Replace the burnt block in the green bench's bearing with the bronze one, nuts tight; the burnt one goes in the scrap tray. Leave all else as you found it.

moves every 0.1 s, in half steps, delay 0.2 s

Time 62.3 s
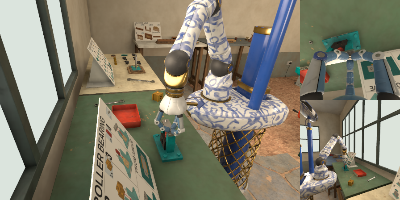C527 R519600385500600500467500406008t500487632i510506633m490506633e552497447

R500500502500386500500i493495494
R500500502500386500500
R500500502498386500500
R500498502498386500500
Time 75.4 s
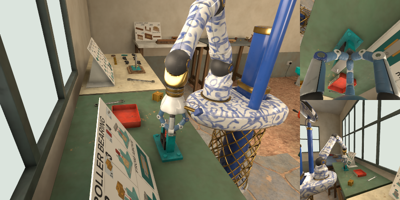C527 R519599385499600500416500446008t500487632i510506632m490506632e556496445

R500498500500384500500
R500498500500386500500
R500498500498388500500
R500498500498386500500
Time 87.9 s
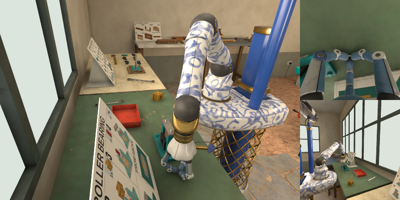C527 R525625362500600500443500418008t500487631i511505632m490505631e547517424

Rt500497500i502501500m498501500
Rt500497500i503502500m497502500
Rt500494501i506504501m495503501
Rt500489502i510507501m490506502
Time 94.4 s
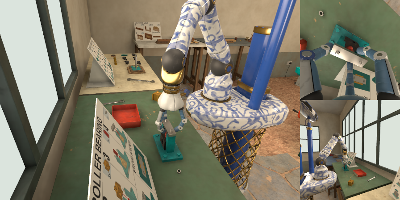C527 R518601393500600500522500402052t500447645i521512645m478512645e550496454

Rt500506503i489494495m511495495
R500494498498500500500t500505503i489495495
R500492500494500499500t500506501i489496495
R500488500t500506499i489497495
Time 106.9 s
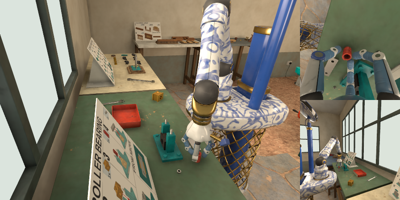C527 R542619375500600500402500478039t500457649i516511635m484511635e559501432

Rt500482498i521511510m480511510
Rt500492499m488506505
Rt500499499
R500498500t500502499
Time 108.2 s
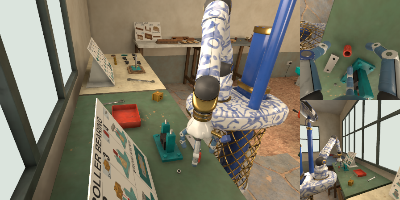C527 R542613376500600500402500478092t500440647i545526647m455526647e561498436

R459414524t500504500
R446424530t500504500
R434442537
R429464540
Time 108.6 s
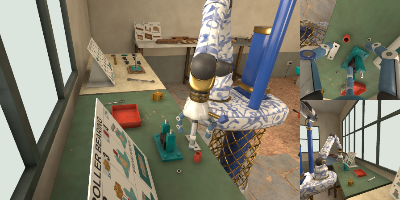C527 R535596380500600500402500478089t500446647i545526647m455526647e563492445

R427484542
R437502539
R451516529
R468530518500500502500
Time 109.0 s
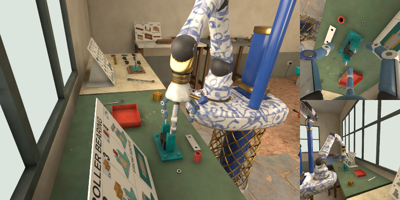C527 R520589389501600500402501478088t500448647i545526647m455526647e560492450

R483544510
R493552505
R498554502
R502556500
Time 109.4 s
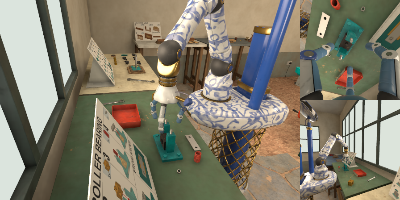C527 R514598392500600500402500478088t500448647i545526647m455526647e555495448

R502556500
R500552500
R500546502
R500536502
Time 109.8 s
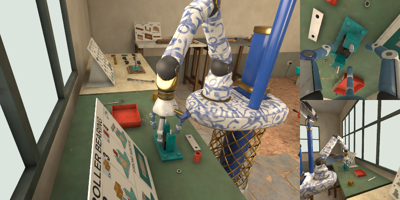C527 R514610392500600500402500478088t500448647i545526647m455526647e551499444

R500522500
R502512500
hold
hold
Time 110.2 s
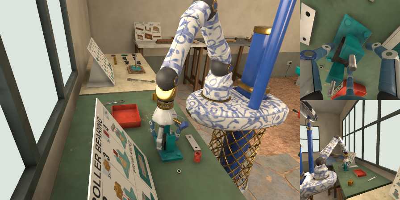C527 R514616392500600500402500478088t500448647i545526647m455526647e549501442

hold
Rt500517500i488494500m511494500
Rt500512503i494497503m506497503
Rt500511502i486492498m514492498
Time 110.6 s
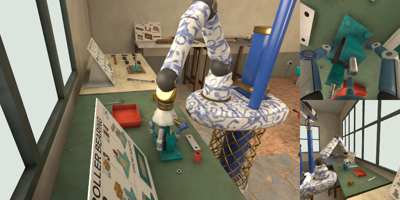C527 R514616392500600500402500478081t500452647i543524647m457525647e550501442

Rt500512501i486492497m514492497
Rt500515500i486492497m514492497
Rt500515499i487492495m513492495
Rt500517498i487492495m513492495
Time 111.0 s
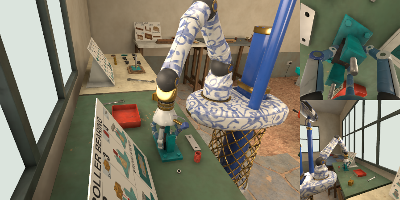C527 R515616392500600500402500478048t500465650i526515645m473515645e550501442

Rt500517497i488491494m512491494
Ri489489494m511490494
Ri491487493m509487493
Ri492485493m508485493
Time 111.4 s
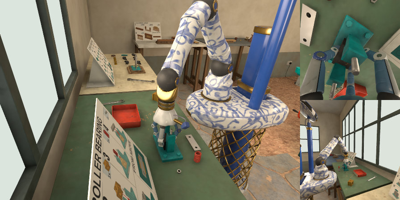C527 R515616392500600500402500478037t500465651i518514643m482514643e550501442

Ri493484493m507484493
Ri493484493m507484493
R496498501
R498494500
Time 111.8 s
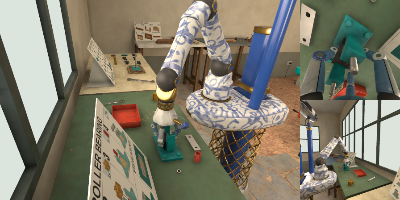C527 R514616392500600500402500478036t500464651i517512642m483512642e549501442

R498484500
R498472500
R500456500
R500438498
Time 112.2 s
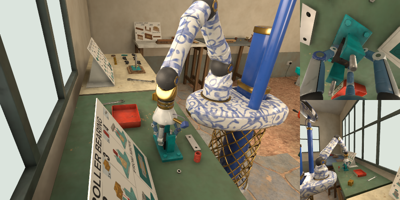C527 R514614392500600500402500478036t500463652i517511642m483511642e551500443

R498430498
R498428500
R498428500
R496430503
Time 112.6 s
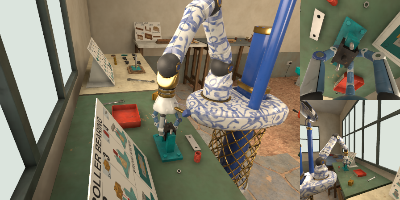C527 R514599392500600500402500478035t500462652i516511642m484511642e555495447

R489440510500500500500
R479452523498500502500
R462472544499500506500
R444490564497502510500
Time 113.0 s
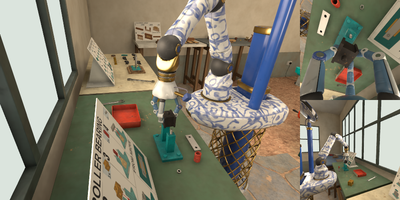C527 R512588395499600499402498478035t500462652i516511642m484511642e559492452

R432504578498502512500
R425512587498502512500
R423518589497502510500
R423520587497500508500
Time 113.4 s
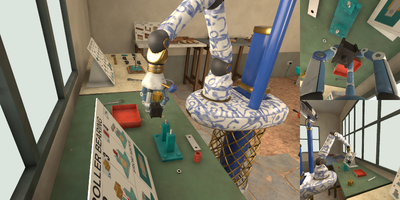C527 R497589411490599498403490480035t500462652i516511642m484511642e559490458

R428526580e461514527
R432532576502502500500
R435536573503502494500
R440538567503502490500
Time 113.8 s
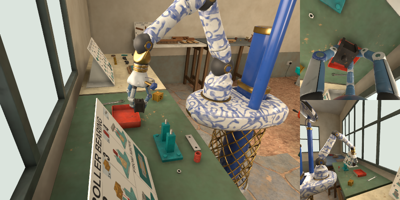C527 R480597430488599497403488480035t500462652i516511642m484511642e551493464

R446536560503502490500
R454528549503502492500
R470518534501500494500
R483510521
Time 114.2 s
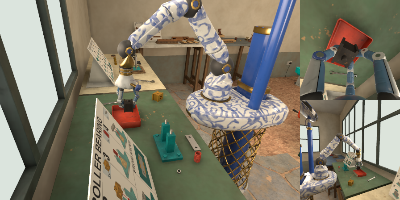C527 R469604442496600499402496481035t500462652i516511642m484511642e539501467

R491502509
hold
R500494500502500500500
hold
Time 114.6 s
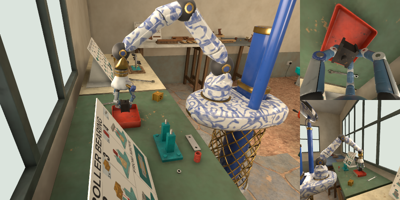C527 R468606444496600499402496481035t500462652i516511642m484511642e536503468

hold
R502496500
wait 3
R502496500
hold
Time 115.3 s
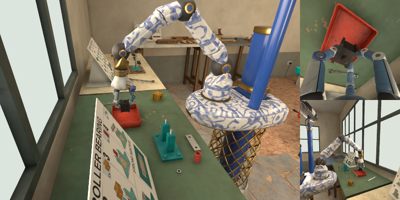C527 R468606444496600499402496481035t500462652i516511642m484511642e536503468

hold
R502508502500500498500
R505522503
R506536503499500496500
R508542503501500496500
R504536501501500496500
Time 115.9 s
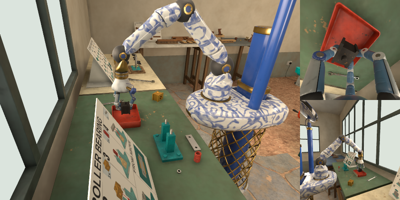C527 R469612445499600499402498481035t500462652i516511642m484511642e534505467

R502526502
R502514502
R502506502
R500500500
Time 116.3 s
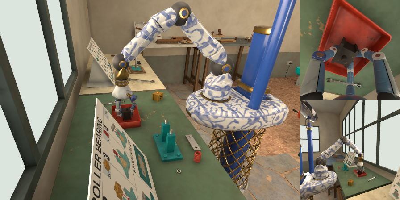C527 R469618445500600500402500481035t500462652i516511642m484511642e531508467

hold
hold
Rt500483499i506503498m494503498
Rt500479499
Rt500477499m494504498
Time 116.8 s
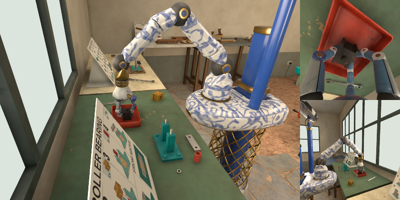C527 R469618445500600500402500481042t500455651i518511640m482511640e531508467

R502502500t500479497i507505500m493505500
Rt500490496i513507504m487507504
Rt500501497i508504504m493503504
Rt500499496i505502503m496501503
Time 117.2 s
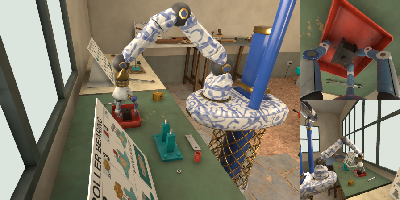C527 R469618445500600500402500481069t500435649i527517641m473517641e531508467

Rt500501495i502501502m498501502
Rt500503498m498501502
Rt500505501
Rt500503502i500500501
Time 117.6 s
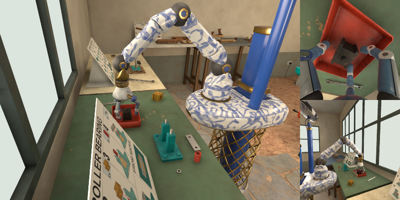C527 R469618445500600500402500481075t500439644i533519645m468519645e531508467

Rt500502502m500500501
Ri500499501
R500494500
R500486500500500502500m500499501
R500472502499500506500
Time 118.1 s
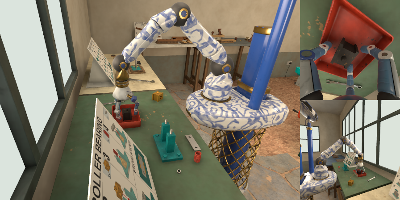C527 R469618445500600500402500481074t500441647i533519646m467519646e531508467

R503462504497500510500
R512452514496506515500
R522444529495514521500
R540440553492522529500
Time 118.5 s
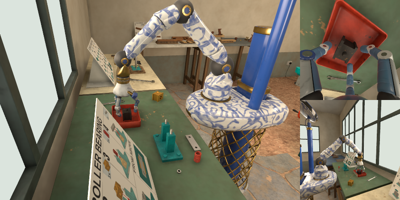C527 R470610446492600498402492482073t500441647i533519646m467519647e538501468

R552442572488530534500
R562450584490536530500
R567460592493540519500
R568474598494542503500
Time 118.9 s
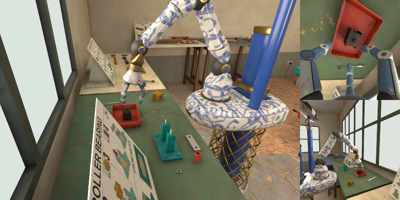C527 R478600458471596495404471501073t500441647i533519646m467519647e561487474

R568488600496542486500
R566502600496542474500
R566512600495540466500
R561522595495538462500
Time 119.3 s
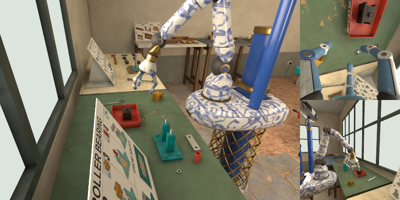C527 R494595479470595500409471531073t500442647i533519646m467519647e575483477

R554530585495534464500
R541536565496526472500
R526534543498518482500
R513528522
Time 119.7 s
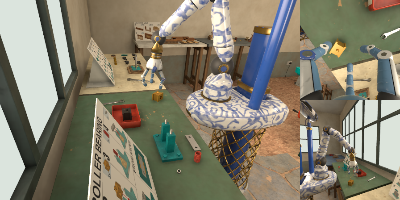C527 R507600498494600501417494556073t500442647i533519646m467519647e569485481

R505520507501502496500
hold
hold
R500500500
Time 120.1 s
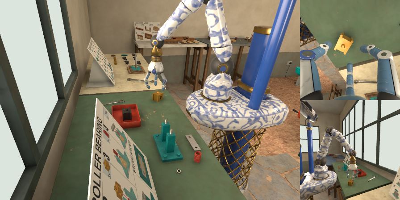C527 R510606502500600500420500561073t500442647i533519646m467519647e565486483

hold
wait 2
R502506500
R504512497
R506520497
